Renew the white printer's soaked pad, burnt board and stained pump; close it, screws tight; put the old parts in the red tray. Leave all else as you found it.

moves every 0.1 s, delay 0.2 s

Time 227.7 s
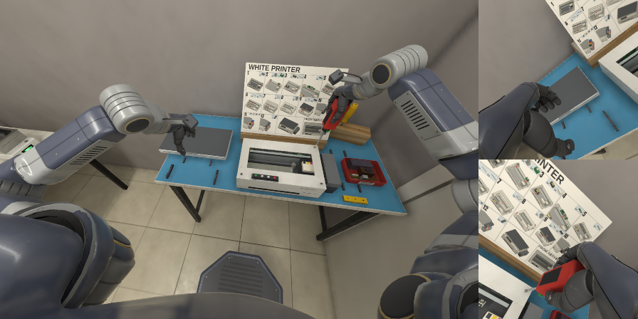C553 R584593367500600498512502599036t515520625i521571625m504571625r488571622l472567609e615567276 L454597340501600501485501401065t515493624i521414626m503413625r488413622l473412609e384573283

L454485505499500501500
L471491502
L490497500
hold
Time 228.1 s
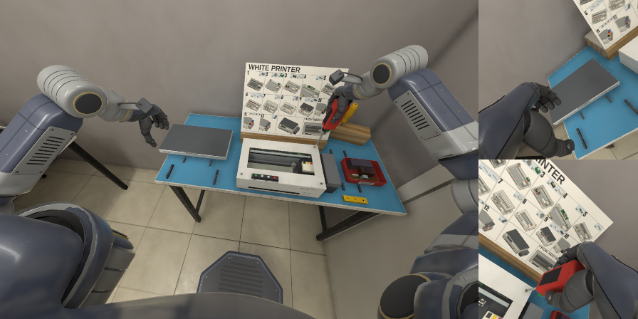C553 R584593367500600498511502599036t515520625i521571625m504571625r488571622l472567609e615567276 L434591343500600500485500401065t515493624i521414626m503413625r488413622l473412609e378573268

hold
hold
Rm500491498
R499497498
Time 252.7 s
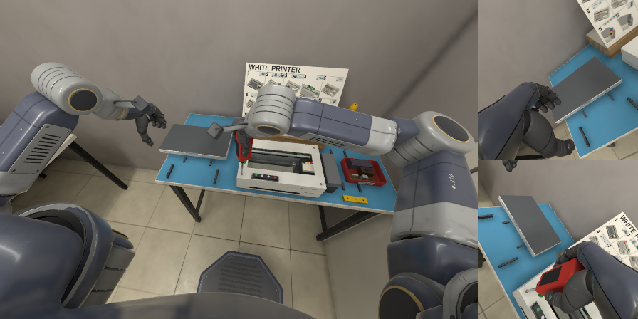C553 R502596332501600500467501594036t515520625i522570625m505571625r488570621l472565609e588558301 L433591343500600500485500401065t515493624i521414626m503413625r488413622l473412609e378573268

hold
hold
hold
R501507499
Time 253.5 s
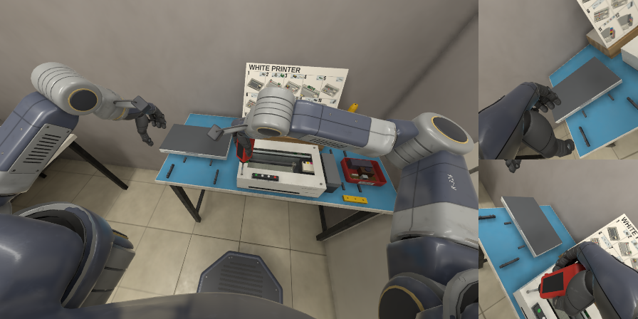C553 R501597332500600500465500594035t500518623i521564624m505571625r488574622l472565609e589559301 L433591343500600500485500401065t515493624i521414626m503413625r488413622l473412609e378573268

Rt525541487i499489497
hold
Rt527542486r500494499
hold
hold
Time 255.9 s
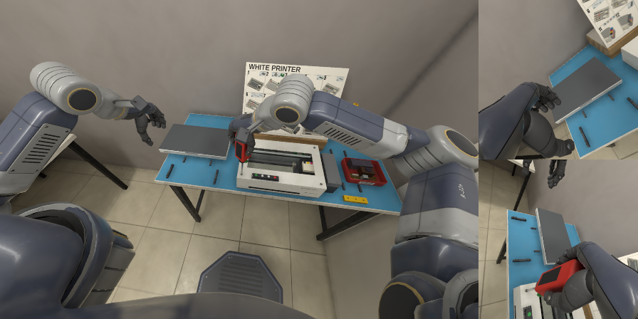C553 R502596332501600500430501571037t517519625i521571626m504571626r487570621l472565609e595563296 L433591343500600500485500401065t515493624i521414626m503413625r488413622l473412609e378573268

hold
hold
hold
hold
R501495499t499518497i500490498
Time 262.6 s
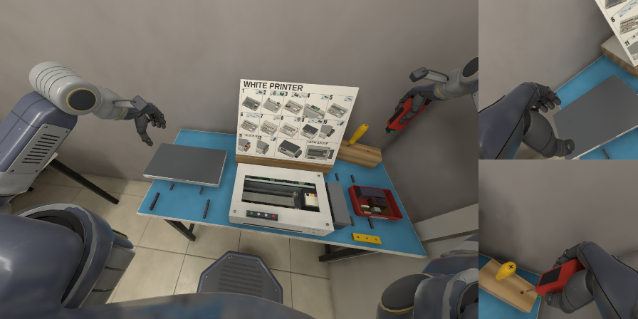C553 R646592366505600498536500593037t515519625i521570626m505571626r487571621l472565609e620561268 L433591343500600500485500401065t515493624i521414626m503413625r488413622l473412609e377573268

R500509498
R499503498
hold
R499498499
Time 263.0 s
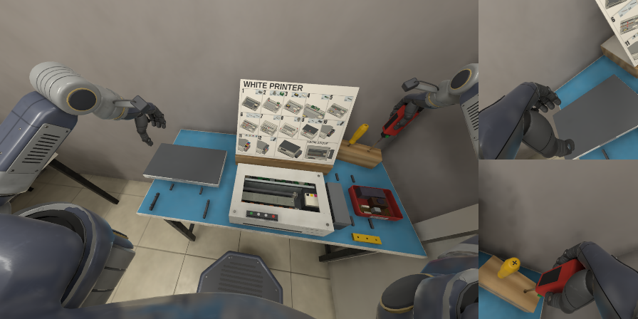C553 R646600366505600498536500593037t515519625i521570626m505571625r487571621l472565609e620565267 L433591343500600500485500401065t515493624i521414626m503413625r488413622l473412609e377573267

hold
R499498499500501500500
R500499499500503500500
R500501499500504500500
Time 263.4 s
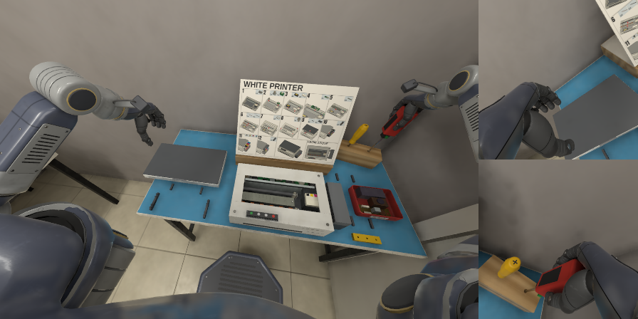C553 R646600366505600498536500593037t515519625i521570626m505571625r487571621l472565609e620565267 L433591343500600500485500401065t515493624i521414626m503413625r488413622l473412609e377573267

R499505499
R498510499
R499519499500501499500
R500526499
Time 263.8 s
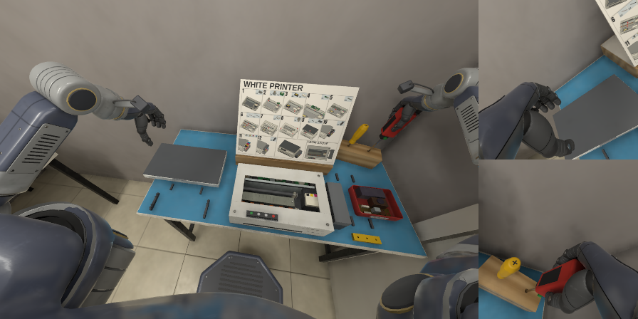C553 R646602366504600498540500592037t515519625i521570626m505571625r487571621l472565609e620566267 L433591343500600500485500401065t515493624i521414626m503413625r488413622l473412609e377573267

R500529499e498514498
R500526499e498511498
R499515498e499506499
hold
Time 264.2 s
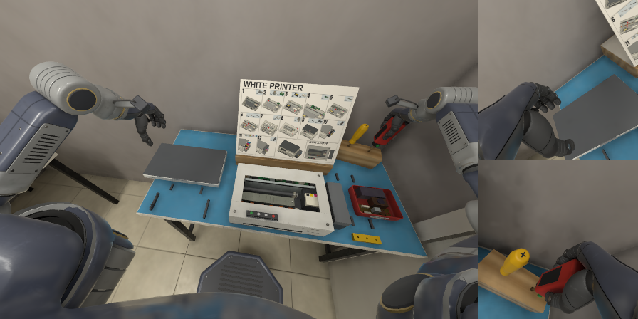C553 R646614366505600498541500591037t515519625i521570626m505571625r487571621l472565609e620572266 L433591343500600500485500401065t515493624i521414626m503413625r488413622l473412609e377573267

hold
R499497499
R499499499t501513498i499492498m500495499
Rt500504500i500497500m500498500r500499500
R499498499t500499500i500501500m500501500r500501500l500501500
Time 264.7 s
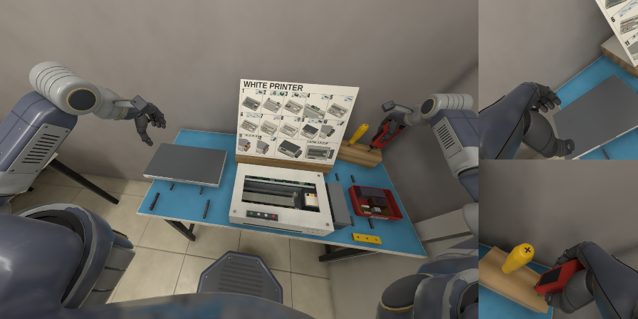C553 R646617366505600498541500591037t515519625i521570626m505571625r487571621l472565609e620573266 L433591343500600500485500401065t515493624i521414626m503413625r488413622l473412609e377573268

Rt500498500i500502500m500502500r500503500l500503500
Rt500497500i500504500m500504500r500504500l500504500
Rt500496500i500504500m500504500r500505500l500505500
Rt500490499i500513499m500511499r500511500l499519500
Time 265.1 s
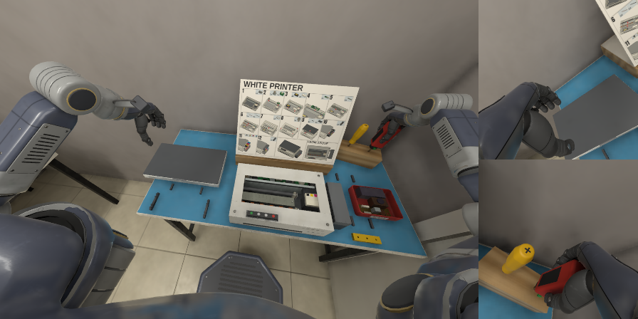C553 R646617366505600498541500591041t515516625i521572626m505572626r487572621l472566609e620573266 L433591343500600500485500401065t515493624i521414626m503413625r488413622l473412609e377573268

Rt500493499m500511499r500511500l500516500
Rl501512500
Rt500499500l501505499
hold
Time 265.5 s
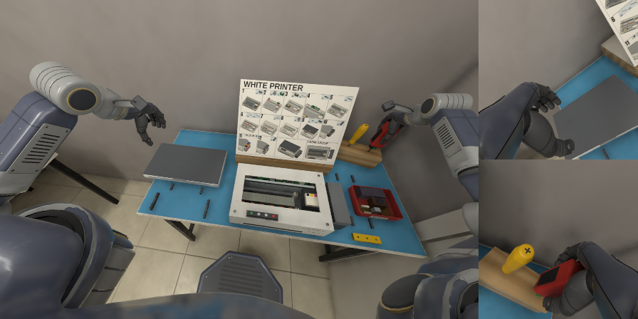C553 R646617366505600498541500591059t515509624i521583625m504582625r487582621l471583610e620573266 L433591343500600500485500401065t515493624i521414626m503413625r488413622l473412609e377573268

hold
Rt500501500l500501500
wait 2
R500480499 L493505504494491496500
R500461499 L487511510489483492500
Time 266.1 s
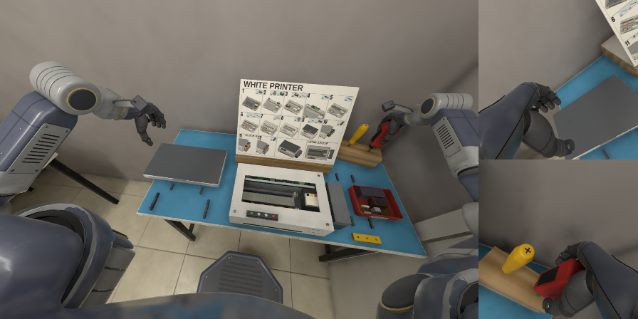C553 R646617366505600498541500591063t515508624i521586625m504586625r487585621l472588609e620573266 L433591343500600500485500401065t515493624i521414626m503413625r488413622l473412609e377573268

R499453499 L485514512487480490500
R496456498500500501500e500477506 L484514511487479490500
R486464494498503503500e500478504 L484514511487479490500
R474476490496508504500e500483502 L485514511487480490500
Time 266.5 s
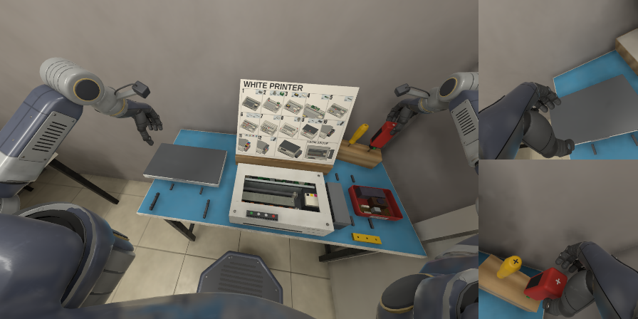C553 R646601366505600498541500591062t515508624i521586625m504586625r487585621l472588609e620567267 L428595347514598485508484402065t515493624i521414626m503413625r488413622l473412609e378573271

R463490486494511506500e500490501 L485514510487480491500
R457501483492512508500 L484514510487480491500
R454506482492513508500 L484514510487480490500
R453507482492514508500 L485514510487479490500e505500512
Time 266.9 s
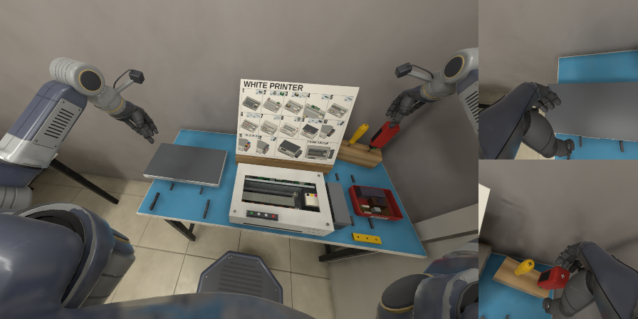C553 R633593361497600491551509585062t515508624i521586625m504586625r487585621l472588609e621560267 L422601351535590473533461414065t515493624i521414626m503413625r488413622l473412609e380574276

R454507482491514508500 L485514510487479491500e505499512
R454507482491513508500 L484514509487480491500e506501513
R453507483492513509500 L485514509487480491500e507503513
R452507484492514509500 L485514509487480491500e508503514
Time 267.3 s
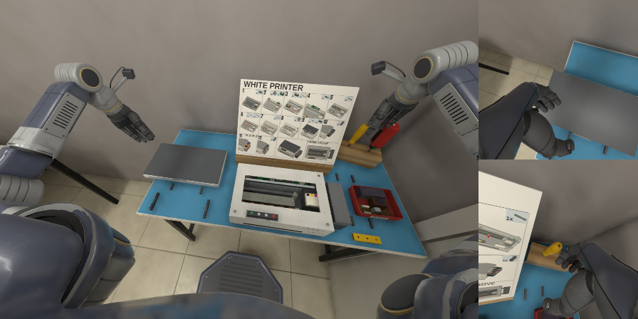C553 R612596354483597481566525571062t515508624i521586625m504586625r487585621l472588609e620560269 L417608356557577470549439438065t515493624i521414626m503413625r488413622l473412609e382574280

R452507486491514509500 L486514509487480490500e508501513
R451508488491513509500e489498517 L486515508487479490500e508501514
R450507490493512508500e491487514 L485515508487479491500e510503515
R451506492494512508500e490488514 L487513507488481492500e510501516
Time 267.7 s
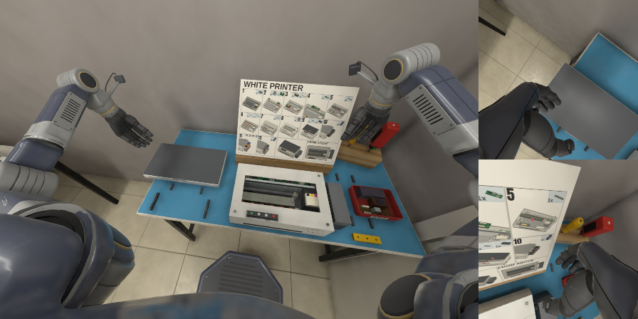C553 R591599347466591476574542552062t515508624i521586625m504586625r487585621l472588609e617562274 L411614361576561476553421469065t515493624i521414626m503413625r488413622l473412609e386576286

R451505494496511508500e489497515 L493507504493489495500e507500511
R451506496498510508500e489497514 Le503500504
R451506498499509508500e487498516 L500499499
R452505500499509508500e485505518
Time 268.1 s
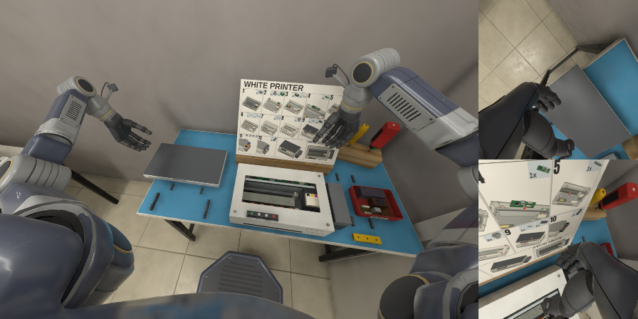C553 R568602344452584476577554535062t515508624i521586625m504586625r487585621l472588609e613559279 L407618364586550486549413492065t515493624i521414626m503413625r488413622l473412609e389576291

R451505501499509508500e484508518 L501499498500500500500
R451505503499509508500
R451504504499509508500
R451504503499509508500 L500499499
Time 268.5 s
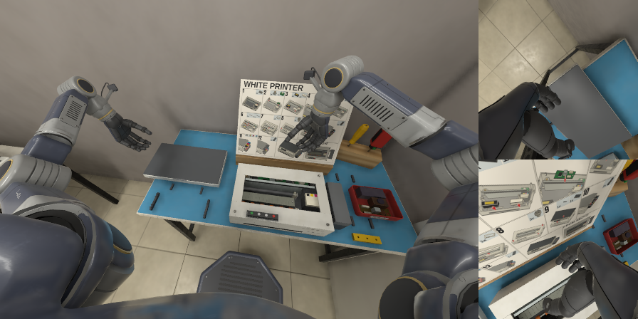C553 R546604345439578483574563524062t515508624i521586625m504586625r487585621l472588609e607559286 L407618364586550486549413492065t515493624i521414626m503413625r488413622l473412609e389576291

R451504503500509508500e477509517
R451505504500509508500e478507515
R452505503499509507500e476507515
R452505503499509507500e472514515
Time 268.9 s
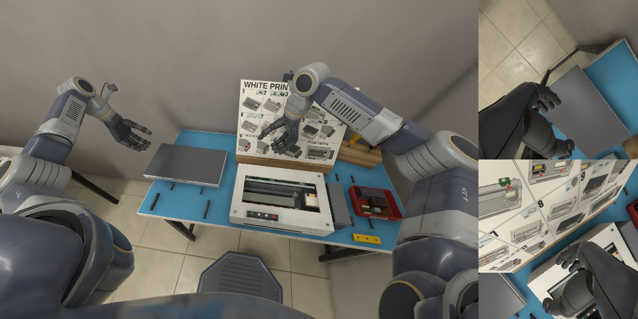C553 R523607348429570491568572513062t515508624i521586625m504586625r487585621l472588609e597565294 L407619364586550486549413492065t515493624i521414626m503413625r488413622l473412609e389577291

R451504504500509508500
R451505503499509508500
R452505503499509508500
R451505503500509507500e469506510
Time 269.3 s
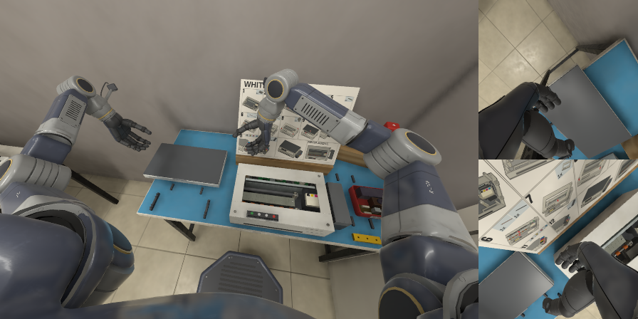C553 R501608350421561500561579503062t515508624i521586625m504586625r487585621l472588609e586569301 L407618364586550486549413492065t515493624i521414626m503413625r488413622l473412609e389576291

R451504503500509507500e468504509
R455503502500509507500e469505507
R473502501500506505500e482504503
hold
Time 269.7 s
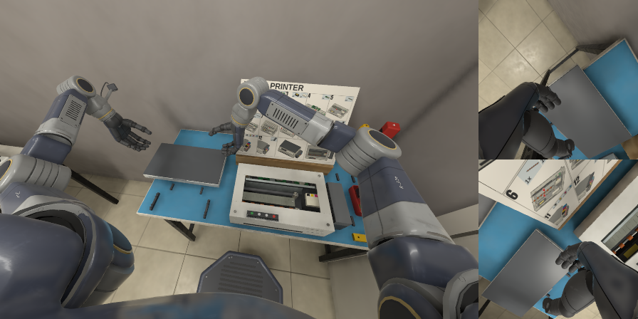C553 R479610353416552511552585494062t515508624i521586625m504586625r487585621l472588609e572572305 L407618364586550486549413492065t515493624i521414626m503413625r488413622l473412609e389576291

R502499499
R502499498
hold
hold
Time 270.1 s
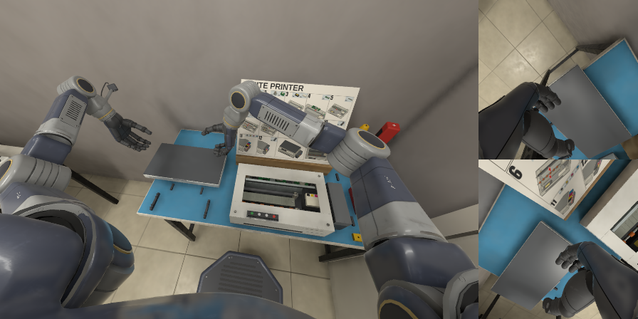C553 R474611353414550514549587492062t515508624i521586625m504586625r487585621l472588609e568573306 L407618364586550486549413492065t515493624i521414626m503413625r488413622l473412609e389576291

hold
R502499498
hold
R502500499
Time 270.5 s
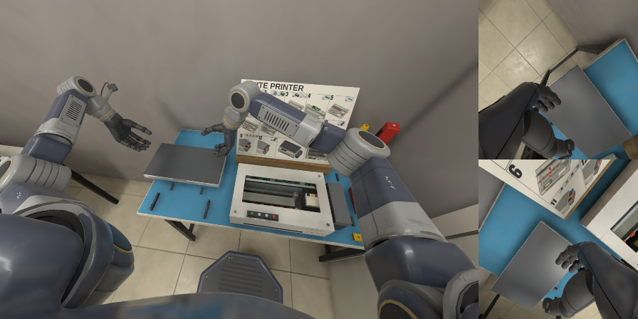C553 R474611353414550514549587492062t515508624i521586625m504586625r487585621l472588609e568573306 L407618364586550486549413492065t515493624i521414626m503413625r488413622l473412609e390576291

hold
hold
Lt505497501i500497499l500498499
Lt529482500i501482497m500489501r500496500l499497499
Lt551458487i503460487m500470499r499486499l498495498
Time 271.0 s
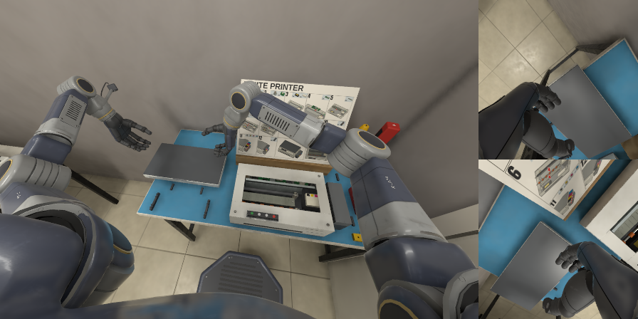C553 R474611353414550514549587492062t515508624i521586625m504586625r487585621l472588609e568573306 L407618364586550486549413492065t515493624i521414626m503413625r488413622l473412609e389576291

Lt551436469i504454479m501448488r497462492l492481491
Lt523426455i504466480m501448478r496454484l489469479
Lt491439459i503483486m501464478r496463482l489470478
Lt482465476i501493493m500485488r498482487l494481484
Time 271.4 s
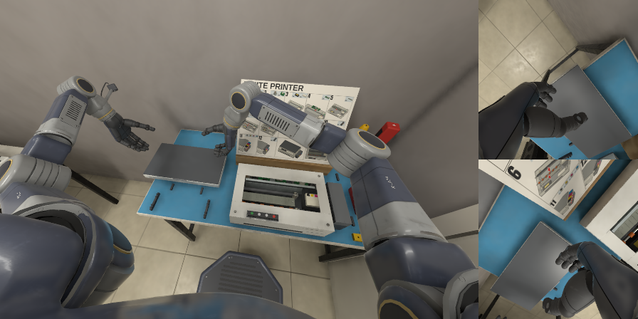C553 R474611353414550514549587492062t515508624i521586625m504586625r487585621l472588609e568573306 L407618364586550486549413492062t565457615i524378615m503384625r487397621l471408608e389576291

Lt490488491i501494494m500494494r499492493l497493493
Lt494496498i500495495r499493493l499497497
Rt505502501i500503500 Lt496497499l500500499
Rt529517500i501514499m499511502r500505501l500501500 Lr500498497
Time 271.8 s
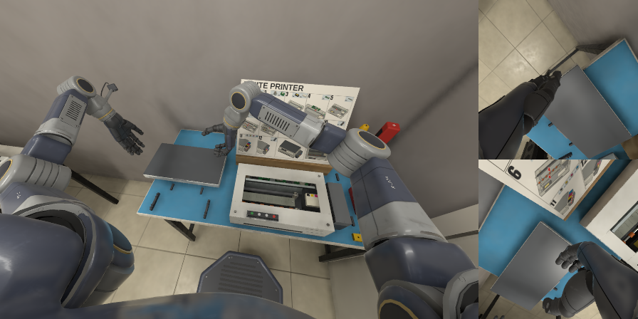C553 R474611353414550514549587492062t515508624i521586625m504586625r487585621l472588609e568573306 L407618364586550486549413492030t559399575i526359600m504348604r483360603l461379588e389576291

Rt551541488i503540487m499533499r499518499l498507498 Lt498499501
Rt551564469i505548477m500554487r497541491l494516493 Lt499500500l499496495
Rt523574455i504537478m501550481r497546483l490528482 Ll499496495
Rt492560459m501531483r497535482l490527479 Lt498499500l499496495
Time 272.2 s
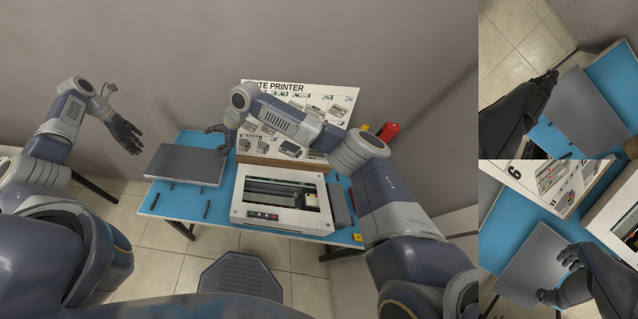C553 R474611353414550514549587492063t542522624i522602623m504598627r487591622l472590609e568573306 L407618364586550486549413492029t556396574i526356597m504347602r483356598l461381590e389576291

Rt483534476i501510491m500511491 Lt495498500
Rt486514492m500507493r499510491
Ri501504496m500506494r499507494l499503496 Lt501500500
R500509499t496502500r499505495 L502508498
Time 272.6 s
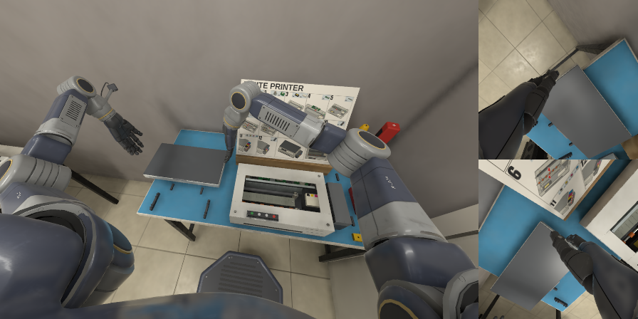C553 R474611353414550514549587492030t562599577i526640601m504648608r483638604l461620589e568573306 L407618364586550486549413492029t555396574i526356597m504347602r483355598l461380589e389576291

R500526499500499500500t497501500l500501499 L504525498
R499536499 L505537498
R499537499r500499500 L504539499t501500500
R499535499r500499500e495515497 L506529498500499501500
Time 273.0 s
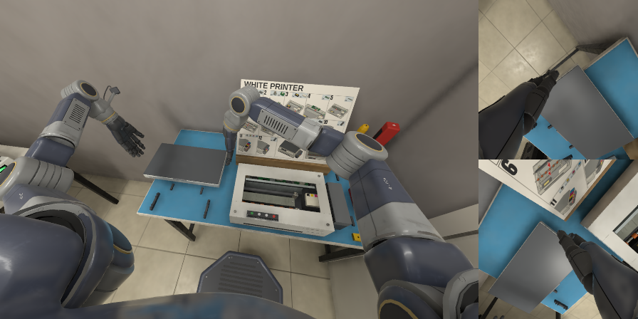C553 R474616353414550513549587492030t556604575i527643597m504654602r482643600l460623585e568576306 L407623364586550486549413492029t556396574i526356597m504347602r483355598l461380588e390579291

R499534499r500503496e495512497 L511513497t499500500
R496526499 L514501496t501500500
R492512500 L515498496t499500500
R488502501 L515499497
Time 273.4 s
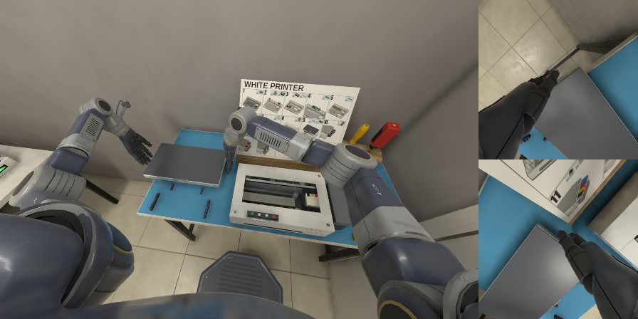C553 R473632353414550513549587493030t555604575i527643597m504654602r483639604l460623585e566584303 L410636363586550487549413493029t556396574i526356597m504347602r483355598l461380588e392586289

R486499501 L515499497
R486499501 L517499497i500503503m500501501e500501500
R485498501r500501498 L519499496i500503503m500501502
R482498501m500496504 L519499496i500504504m500502502r499503504
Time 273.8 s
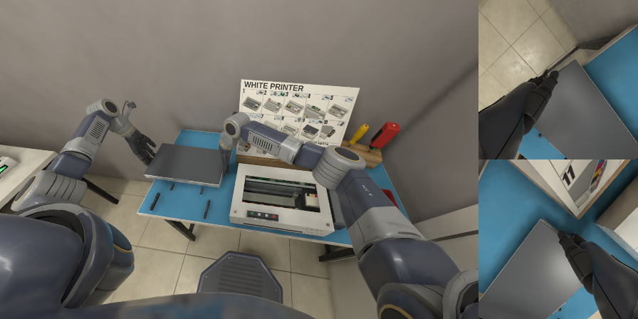C553 R468636354415550513550586493030t555604575i527644597m504654602r483644599l460623585e561585304 L416636363585551487551414493031t555396574i526355595m504345600r483354596l461379588e392588288

R479497501m500496504r501496504 Li500505505m500503504r499504505
R480497500501500505500i500495506m501495505r501495505 Li500506506m500504506
R482496499r501495506 Li501507507m500507509r499507508
Ri501494508m501493508r501493507 Li501508508m500506507
